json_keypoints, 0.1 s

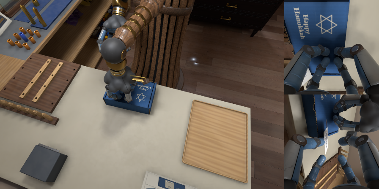R 418 -119 974, 78 6 -63, 49 -68 55, 58, tips 0 -38 179, 38 0 179, 0 39 179, -39 0 179. L 562 -21 893, 1 0 -100, 66 75 1, 22, tips 0 22 178, 20 0 177, 0 -20 177, -22 0 178. Base. Camera 879 185 1555, -45 -16 -88, -31 95 -2
{"right": {"points": [325.1, -126.3, 1049.5, 399.0, -93.0, 952.9, 437.3, -145.5, 995.3], "thumb": [0.0, -38.4, 178.6], "index": [38.4, 0.0, 178.8], "middle": [0.0, 38.8, 179.0], "ring": [-38.7, -0.1, 178.7]}, "left": {"points": [560.0, -20.7, 1012.7, 575.8, -4.7, 892.9, 547.7, -36.4, 892.5], "thumb": [0.0, 22.2, 178.3], "index": [20.4, -0.1, 177.1], "middle": [0.2, -19.7, 177.3], "ring": [-21.9, 0.0, 178.0]}, "base": [0.0, 0.0, 0.000]}

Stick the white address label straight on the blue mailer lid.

{"right": {"points": [326.7, -133.3, 1052.8, 399.4, -100.7, 955.1, 438.1, -153.2, 997.2], "thumb": [0.0, -38.2, 178.5], "index": [39.1, 0.0, 178.9], "middle": [0.0, 39.2, 179.0], "ring": [-38.7, 0.2, 179.3]}, "left": {"points": [560.3, -20.0, 1007.4, 574.2, -5.2, 887.4, 547.3, -35.4, 887.4], "thumb": [0.0, 23.2, 179.3], "index": [22.4, -0.2, 179.1], "middle": [0.2, -22.7, 179.3], "ring": [-22.9, 0.0, 179.0]}, "base": [0.1, 0.1, 0.000]}
